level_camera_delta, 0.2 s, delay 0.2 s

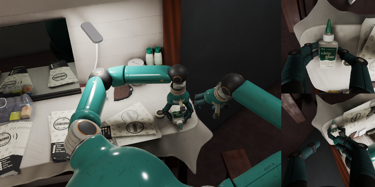R 175 1068 1049, -24 85 47, -96 -28 2, 41, tips 0 -30 145, 12 28 146, -12 28 146. L 79 1255 1177, 0 100 0, -99 0 -14, 41, tips 0 29 145, 12 -29 146, -12 -29 146. Camera 1279, -4 69 73, 100 6 0

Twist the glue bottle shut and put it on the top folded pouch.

R475512515519482503502t500499500i500502500m500502500 L484453499488484494486t500477492i500519495m500519495
